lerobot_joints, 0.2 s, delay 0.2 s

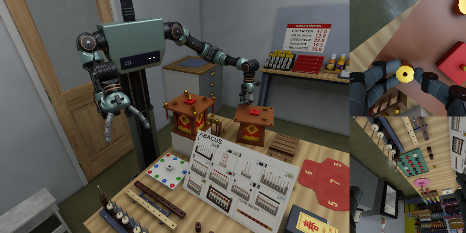R joints 19 0 126 0 -111 -90, 541 -238 398, 56 0 -83, 0 100 0, 126, tips 0 -75 146, 12 74 147, -12 74 147. L joints 0 55 90 54 -91 165, 417 532 211, -1 2 -100, 96 -27 -1, 15, tips 0 15 145, 12 -17 146, -12 -17 146. Torso joints 935. Base. Camera 1142 -350 795, -76 39 -52, 50 86 -8
{"right_j1.pos": 18.8, "right_j2.pos": 0.4, "right_j3.pos": 126.4, "right_j4.pos": 0.4, "right_j5.pos": -110.8, "right_j6.pos": -89.7, "right_grip.pos": 100, "right_thumb_x.pos": 0.0, "right_thumb_y.pos": -74.9, "right_thumb_z.pos": 145.6, "right_index_x.pos": 11.5, "right_index_y.pos": 73.7, "right_index_z.pos": 146.7, "right_middle_x.pos": -11.5, "right_middle_y.pos": 73.7, "right_middle_z.pos": 146.7, "left_j1.pos": 0.2, "left_j2.pos": 55.4, "left_j3.pos": 90.2, "left_j4.pos": 54.3, "left_j5.pos": -90.7, "left_j6.pos": 164.5, "left_grip.pos": 12, "left_thumb_x.pos": 0.0, "left_thumb_y.pos": 15.4, "left_thumb_z.pos": 145.0, "left_index_x.pos": 11.5, "left_index_y.pos": -16.9, "left_index_z.pos": 146.0, "left_middle_x.pos": -11.5, "left_middle_y.pos": -17.2, "left_middle_z.pos": 146.1, "t1.pos": 934.5, "forward.pos": 0.0, "left.pos": 0.0, "turn_left.pos": 0.0}

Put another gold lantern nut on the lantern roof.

{"right_j1.pos": 18.8, "right_j2.pos": 0.4, "right_j3.pos": 126.4, "right_j4.pos": 0.3, "right_j5.pos": -110.8, "right_j6.pos": -89.7, "right_grip.pos": 100, "right_thumb_x.pos": 0.0, "right_thumb_y.pos": -74.9, "right_thumb_z.pos": 145.6, "right_index_x.pos": 11.5, "right_index_y.pos": 73.6, "right_index_z.pos": 146.8, "right_middle_x.pos": -11.5, "right_middle_y.pos": 73.6, "right_middle_z.pos": 146.8, "left_j1.pos": 0.6, "left_j2.pos": 53.7, "left_j3.pos": 89.4, "left_j4.pos": 51.9, "left_j5.pos": -90.8, "left_j6.pos": 163.8, "left_grip.pos": 0, "left_thumb_x.pos": 0.0, "left_thumb_y.pos": 5.5, "left_thumb_z.pos": 141.1, "left_index_x.pos": 11.5, "left_index_y.pos": -10.2, "left_index_z.pos": 143.1, "left_middle_x.pos": -11.5, "left_middle_y.pos": -10.1, "left_middle_z.pos": 143.9, "t1.pos": 934.6, "forward.pos": 0.0, "left.pos": 0.0, "turn_left.pos": 0.0}
